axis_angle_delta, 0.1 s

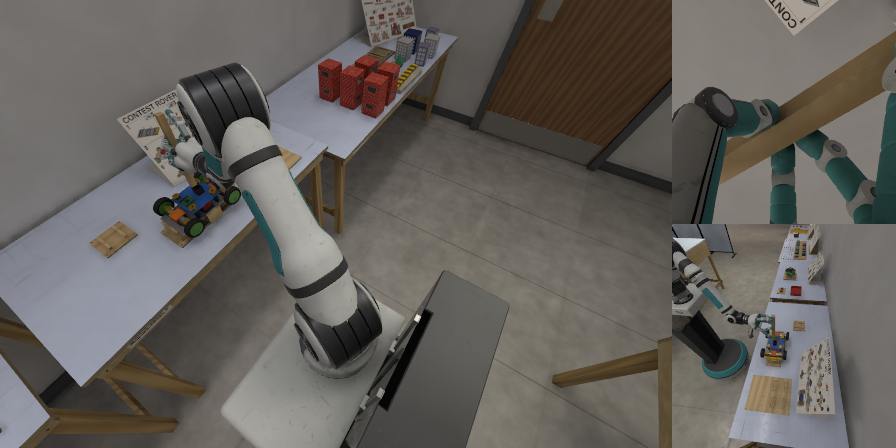R 792 -194 1165, 99 -7 -10, 8 99 10, 17, tips 0 -18 146, 100 -33 140, 10 12 146, -10 12 147, -90 -29 145. Base. Camera -16 125 1735, 32 -49 -81, -83 -55 0

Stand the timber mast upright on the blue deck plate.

position: -0.2 0.4 -0.7; rotation: -0.68 -0.55 0.49 6.0; gripper: 0.2; thumb: 0.0 1.9 -1.2; index: 0.0 0.0 0.0; middle: 0.3 -1.3 -0.5; ring: -0.3 -1.2 -0.5; little: 0.0 0.0 0.0
base: 0.0 0.0 0.0
